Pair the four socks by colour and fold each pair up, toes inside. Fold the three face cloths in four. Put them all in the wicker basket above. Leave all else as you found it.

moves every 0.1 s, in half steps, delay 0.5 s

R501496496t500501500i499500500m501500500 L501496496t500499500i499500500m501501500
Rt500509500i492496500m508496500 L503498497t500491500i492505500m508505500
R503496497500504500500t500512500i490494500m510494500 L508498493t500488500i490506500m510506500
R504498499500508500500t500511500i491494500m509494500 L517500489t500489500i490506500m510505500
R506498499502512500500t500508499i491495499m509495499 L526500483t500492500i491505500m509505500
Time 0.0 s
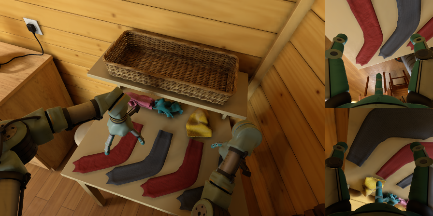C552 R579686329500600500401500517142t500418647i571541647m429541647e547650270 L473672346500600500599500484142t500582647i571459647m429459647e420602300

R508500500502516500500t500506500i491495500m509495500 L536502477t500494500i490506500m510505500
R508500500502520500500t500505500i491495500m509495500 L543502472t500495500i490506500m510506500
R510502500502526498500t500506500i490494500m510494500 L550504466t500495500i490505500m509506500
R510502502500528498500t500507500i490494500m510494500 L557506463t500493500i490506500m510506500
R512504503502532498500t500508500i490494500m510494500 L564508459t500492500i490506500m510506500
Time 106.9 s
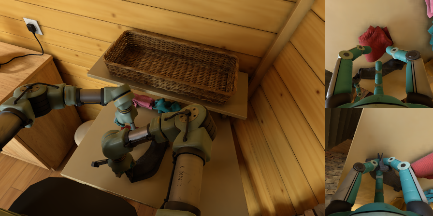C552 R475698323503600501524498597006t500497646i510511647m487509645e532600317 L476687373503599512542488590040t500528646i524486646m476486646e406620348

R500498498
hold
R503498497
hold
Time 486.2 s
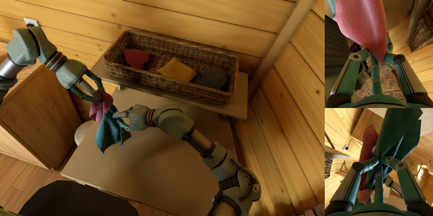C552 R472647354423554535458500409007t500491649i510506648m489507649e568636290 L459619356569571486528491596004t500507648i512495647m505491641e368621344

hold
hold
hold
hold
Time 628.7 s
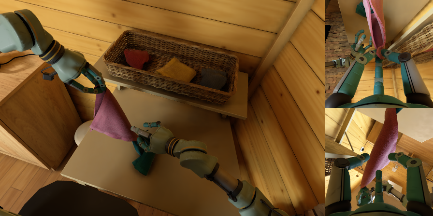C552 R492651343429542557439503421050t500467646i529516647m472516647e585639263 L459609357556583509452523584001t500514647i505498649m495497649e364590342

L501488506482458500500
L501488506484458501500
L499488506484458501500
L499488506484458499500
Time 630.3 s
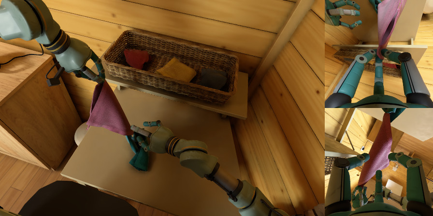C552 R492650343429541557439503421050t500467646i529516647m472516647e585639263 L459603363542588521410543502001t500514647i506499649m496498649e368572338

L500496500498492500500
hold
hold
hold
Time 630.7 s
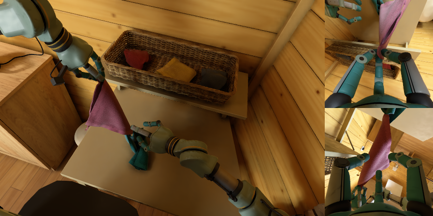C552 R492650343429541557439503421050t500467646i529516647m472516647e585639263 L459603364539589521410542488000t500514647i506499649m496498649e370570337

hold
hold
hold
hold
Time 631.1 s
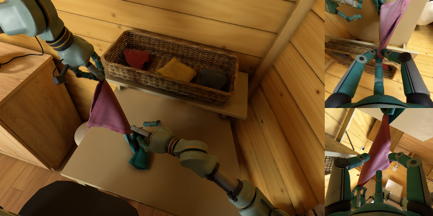C552 R492650343429541557439503421050t500467646i529516647m472516647e585639263 L459603364538590521411542482000t500514647i506499649m496498649e371569337

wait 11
R498494498 L499494496
R498490498 L499490496498498498500
R499484496 L499482496
R499478496 L501474496499496496500
R499472496 L501466494499494496500
R499466496 L503460495499494494500
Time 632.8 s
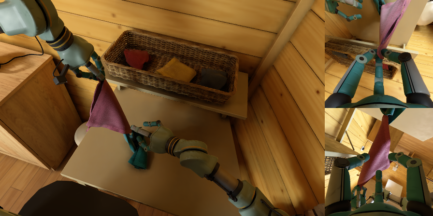C552 R492650343429541557439503421050t500467646i529516647m472516647e585639263 L459603364538590521411542482000t500514647i506499649m496498649e371569337

R499460494 L503454495499492494500
R499458494 L503448495500492492500
R499454494 L504446493500492492500
R499452494 L504442493500492492500
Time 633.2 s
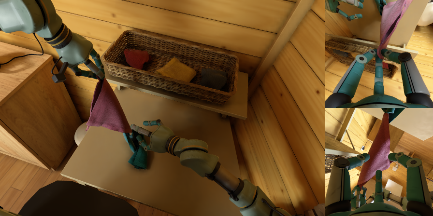C552 R492648343429541557439503421050t500467646i529516647m472516647e585638264 L459600364539589521412543480000t500514647i506499649m496498649e371568337

R499450494 L504442493498490491500t500480489i471515477m527515478
R499450494 L504442493498490491500t500477487i467517473m531518473
R499452494 L504444493500490492500t500474484i464519467m534520468
R499454494 L504446493500492492500t500471481i461521462m537521463
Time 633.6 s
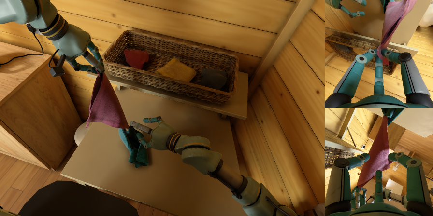C552 R492642342429541557439503421050t500467646i529516647m472516647e586634265 L460593363542588522415546476000t500514647i506499649m496498649e371564335

R499456496 L503448495500492492500t500468478i458522456m540523457
R499458496 L503452495500492492500t500466475i456523450m542524451
R499464496 L503458495499492494500
R499470496 L501466494499494494500
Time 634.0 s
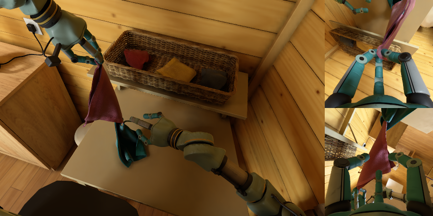C552 R492634342429541557439503421050t500467646i529516647m472516647e587629266 L461584362545586524418550471000t500514647i506499649m496498649e372560333

R499478496 L501474494i456523451
R499484496 L501482496
R498490498 L501488496500498498500
hold
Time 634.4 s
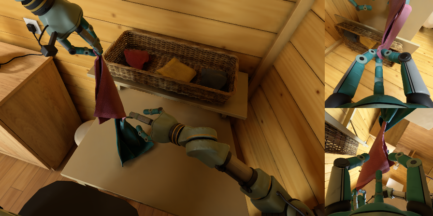C552 R492627341429541557439503421050t500467646i529516647m472516647e587624267 L462576362547584526422554468000t500513646i506499649m497498648e373556331

L498496498
hold
hold
hold
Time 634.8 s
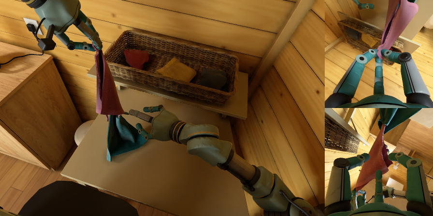C552 R492624341429541557439503421050t500467646i529516647m472516647e588622268 L463572361549583526424555466000t500513646i506499649m497498648e373554329

hold
hold
hold
hold
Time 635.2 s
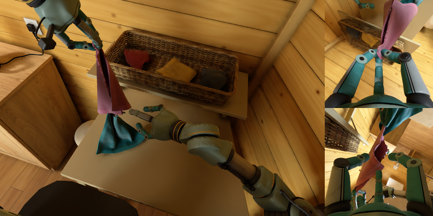C552 R492624341429541557439503421050t500467646i529516647m472516647e588621268 L463571362549583527425556465000t500513646i506499649m497498648e373554329

hold
hold
hold
hold
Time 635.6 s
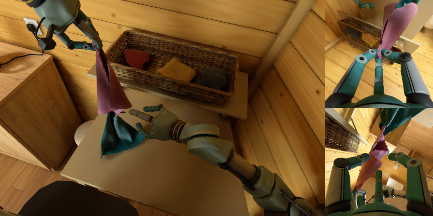C552 R492624341429541557439503421050t500467646i529516647m472516647e588621268 L463571362549583527425556465000t500513646i506499649m497498648e373554329

hold
hold
hold
hold
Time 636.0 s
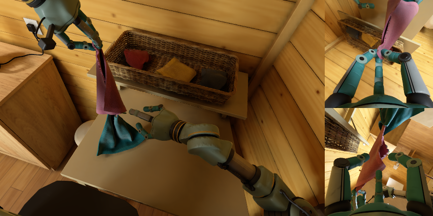C552 R492624341429541557439503421050t500467646i529516647m472516647e588621268 L463571362549583527425556465000t500513646i506499649m497498648e373554329

hold
hold
hold
hold
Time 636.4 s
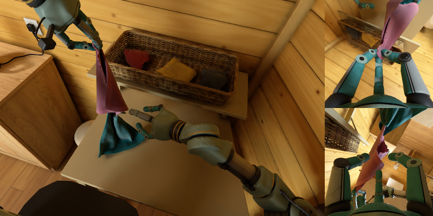C552 R492624341429541557439503421050t500467646i529516647m472516647e588621268 L463571362549583527425556465000t500513646i506499649m497498648e373554329

hold
hold
hold
hold
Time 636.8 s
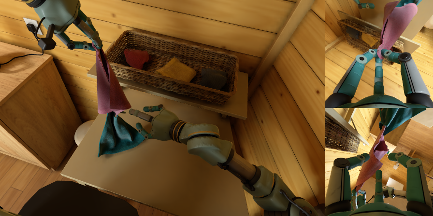C552 R492624341429541557439503421050t500467646i529516647m472516647e588621268 L463571362549583527425556465000t500513646i506499649m497498648e373554329

hold
hold
hold
hold
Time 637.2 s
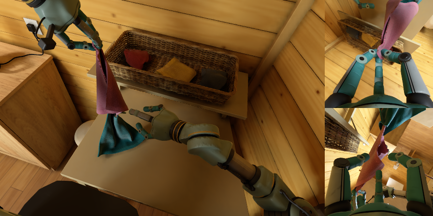C552 R492624341429541557439503421050t500467646i529516647m472516647e588621268 L463571362549583527425556465000t500513646i506499649m497498648e373554329

hold
hold
hold
hold
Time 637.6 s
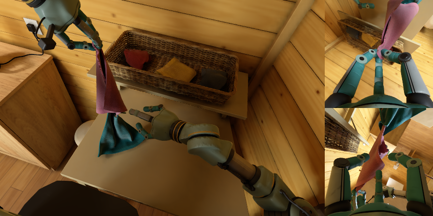C552 R492624341429541557439503421050t500467646i529516647m472516647e588621268 L463571362549583527425556465000t500513646i506499649m497498648e373554329

hold
hold
hold
hold
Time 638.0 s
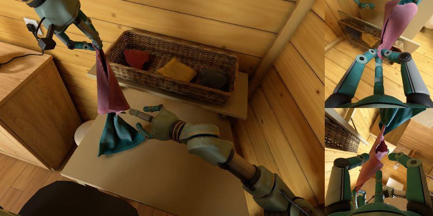C552 R492624341429541557439503421050t500467646i529516647m472516647e588621268 L463571362549583527425556465000t500513646i506499649m497498648e373554329

hold
hold
hold
hold
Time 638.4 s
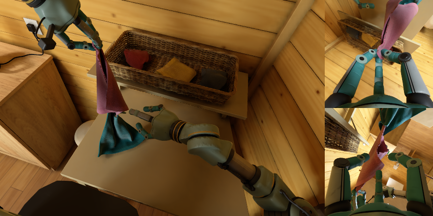C552 R492624341429541557439503421050t500467646i529516647m472516647e588621268 L463571362549583527425556465000t500513646i506499649m497498648e373554329

hold
hold
hold
hold
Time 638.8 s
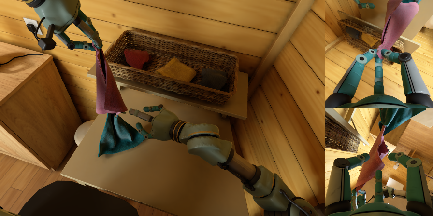C552 R492624341429541557439503421050t500467646i529516647m472516647e588621268 L463571362549583527425556465000t500513646i506499649m497498648e373554329

hold
hold
hold
hold
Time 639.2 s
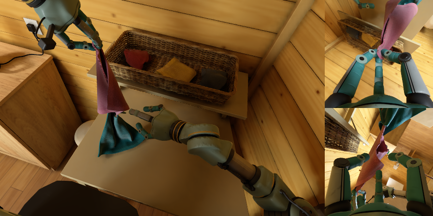C552 R492624341429541557439503421050t500467646i529516647m472516647e588621268 L463571362549583527425556465000t500513646i506499649m497498648e373554329

hold
hold
hold
hold
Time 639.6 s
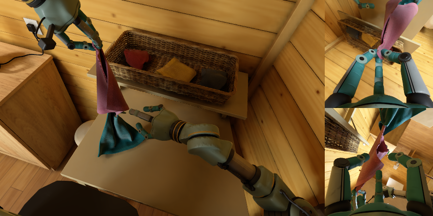C552 R492624341429541557439503421050t500467646i529516647m472516647e588621268 L463571362549583527425556465000t500513646i506499649m497498648e373554329

R498496498 L498496498498498500500
R498496498502502500500 L498496500496494499500
R498494498503504503500 L500496500493488496500
R496492499503506505500 L502498502489480496500
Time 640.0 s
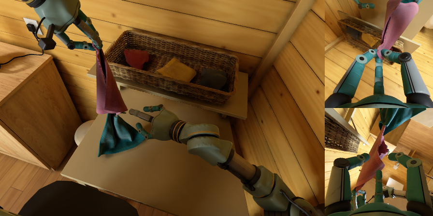C552 R492624341429541557439503421050t500467646i529516647m472516647e588621268 L463571362549583527425556465000t500513646i506499649m497498648e373554329

R494490499505508507500 L503498505485474493500
R494490501505510507500 L503496505483470492500
R494490501506510510500 L503496507480466489500
R494488501506510510500 L503496507478462489500
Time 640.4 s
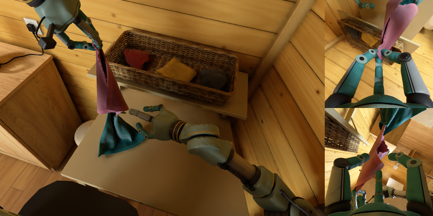C552 R492624341429541557438503421050t500467646i529516647m472516647e588621268 L463571362549583527425555463000t500513646i506499649m497498648e373554329

R492488500506512510500 L502498509478460489500
R494488501506512510500 L503498507478460489500
R494488501506512510500 L503498507477462491500
R494488501507510508500 L503496507479464491500
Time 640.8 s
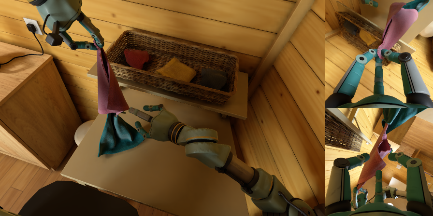C552 R492622342430537562435503424050t500467646i529516647m472516647e587623268 L463571363548584526434554448000t500513646i506499649m497498648e374553328

R494488501505510507500 L503496507481468492500
R496490499505508507500 L501496504485472493500
R496492499503506505500 L500498502489480494500m541523452
R496494499503504503500 L500496500493486496500t500468477
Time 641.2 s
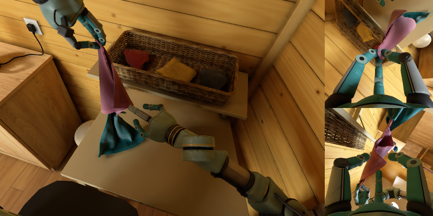C552 R491621342433531567430501429050t500467646i529516647m472516647e587626268 L464571364547584526451550429000t500513646i506499649m497498648e375551327

hold
hold
hold
hold
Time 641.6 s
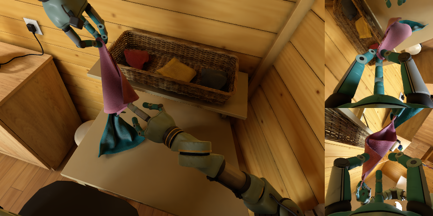C552 R490619343435526571426500433050t500467646i529516647m472516647e585629269 L464571366546585526467543416000t500512645i506499649m497499648e377549326

L498498498
hold
hold
hold
